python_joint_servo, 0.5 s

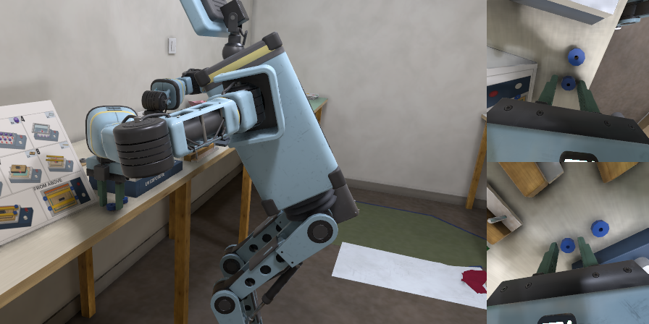R joints 117 41 -98 120 -98 82 -158, 422 -155 816, 0 0 -100, -84 54 0, 38. L joints 105 68 -85 128 79 -86 138, 400 296 820, 1 0 -100, -97 22 -1, 38. Torso joints 361. Base. Camera -10 1227 1250, 7 -95 -29, -99 -9 6
right.servo_j([2.034, 0.719, -1.712, 2.103, -1.705, 1.439, -2.752])
right.gripper.move(0.038)
left.servo_j([1.833, 1.179, -1.485, 2.236, 1.383, -1.501, 2.404])
left.gripper.move(0.038)
torso.move(0.361)
base.move(0.000, 0.000, 0.000)

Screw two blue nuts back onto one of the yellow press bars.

right.servo_j([2.035, 0.716, -1.714, 2.105, -1.710, 1.443, -2.745])
right.gripper.move(0.021)
left.servo_j([1.830, 1.182, -1.486, 2.238, 1.381, -1.499, 2.404])
left.gripper.move(0.020)
